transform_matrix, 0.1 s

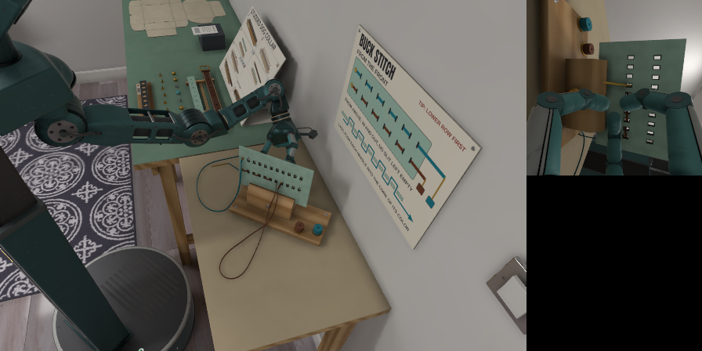R 443 -401 130, -80 -54 -26, -49 33 81, 16, tips 0 -16 136, 15 8 136, -14 8 137. Base. Camera -194 -753 889, 56 37 -74, 59 -81 4
matrix: 0.353 -0.487 -0.798 0.443 -0.775 0.325 -0.542 -0.401 0.524 0.810 -0.263 0.130; gripper: 0.016; thumb: 0.000 -0.016 0.136; index: 0.015 0.008 0.136; middle: -0.014 0.008 0.137
base: 0.000 0.000 0.000

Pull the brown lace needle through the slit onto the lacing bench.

matrix: 0.227 -0.515 -0.826 0.439 -0.813 0.366 -0.452 -0.401 0.536 0.775 -0.336 0.114; gripper: 0.017; thumb: 0.000 -0.016 0.137; index: 0.015 0.009 0.137; middle: -0.014 0.008 0.136
